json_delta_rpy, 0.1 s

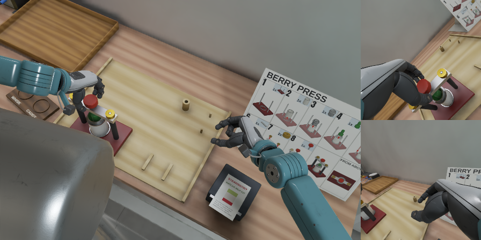R 468 -101 225, -15 73 -67, 98 19 0, 15, tips 15 25 125, 15 68 126, 7 44 74. L 392 261 197, -1 0 -100, -100 8 1, 45, tips 16 -17 124, 22 -77 126, 4 -77 125. Camera 50 -179 960, 47 21 -86, 49 -87 5

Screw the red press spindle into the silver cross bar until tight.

{"left": {"position": {"x": -0.4, "y": 0.3, "z": -0.3}, "rotation": {"roll": 0.0, "pitch": -0.2, "yaw": 11.0}, "grip": 0.46}}
